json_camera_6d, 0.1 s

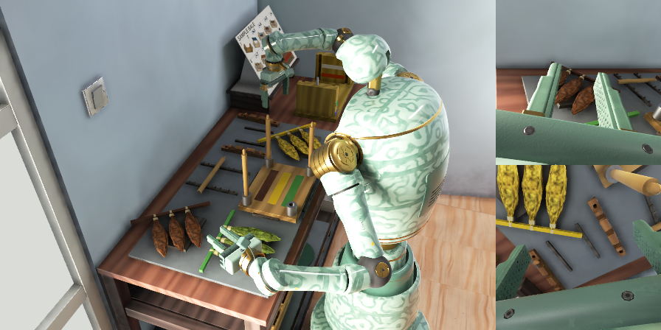R 102 -249 1766, 6 80 60, -66 48 -58, 110. L -83 195 1320, -69 -41 60, 73 -44 53, 36. Base. Camera 1156, -5 -79 -60
{"right": {"position": [0.102, -0.249, 1.766], "rotation": [0.752, 0.361, -0.551, -0.657, 0.481, -0.581], "gripper": 0.110}, "left": {"position": [-0.083, 0.195, 1.320], "rotation": [-0.044, -0.796, -0.603, 0.726, -0.440, 0.528], "gripper": 0.036}, "base": [0.000, 0.000, 0.000]}

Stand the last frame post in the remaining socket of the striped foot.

{"right": {"position": [0.102, -0.249, 1.766], "rotation": [0.752, 0.361, -0.551, -0.656, 0.482, -0.581], "gripper": 0.110}, "left": {"position": [-0.084, 0.195, 1.319], "rotation": [-0.044, -0.796, -0.604, 0.726, -0.441, 0.528], "gripper": 0.036}, "base": [0.000, 0.000, 0.111]}
